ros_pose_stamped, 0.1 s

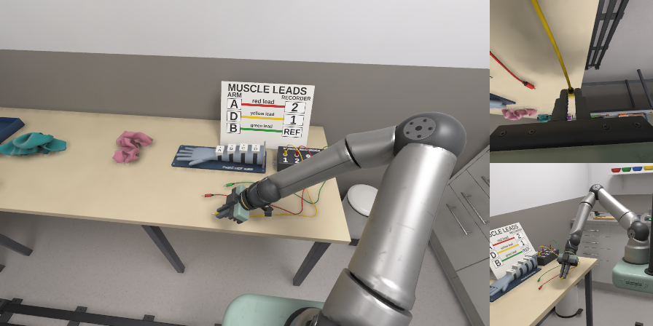R 375 280 60, -3 72 -69, -100 -4 -1, 11. Base. Head 6 47. Camera 12 158 717, 68 7 -73, 10 -99 0
pose: {position: {x: 0.3752, y: 0.2803, z: 0.0603}, orientation: {x: -0.666, y: 0.635, z: 0.280, w: 0.273}}
gripper: {position: 0.0108}
base: {forward: 0.0000, left: 0.0000, turn_left: 0.000}
head: {pan: 0.102, tilt: 0.821}

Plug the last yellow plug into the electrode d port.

pose: {position: {x: 0.3751, y: 0.2766, z: 0.0765}, orientation: {x: -0.684, y: 0.612, z: 0.250, w: 0.307}}
gripper: {position: 0.0000}
base: {forward: 0.0000, left: 0.0002, turn_left: 0.000}
